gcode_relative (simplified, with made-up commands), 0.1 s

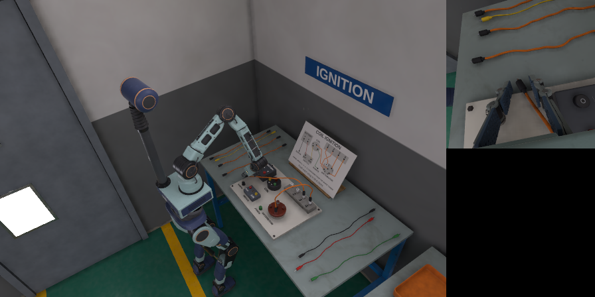R 421 -6 46, 7 61 -79, 99 -11 1, 39. Base. Camera -427 -1193 1518, 39 66 -65, 79 -60 -14

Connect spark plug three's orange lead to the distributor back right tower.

G91 G1 X-0.2 Y0.2 Z-6.1 A0.5 B-0.1 C0.1 S39.5
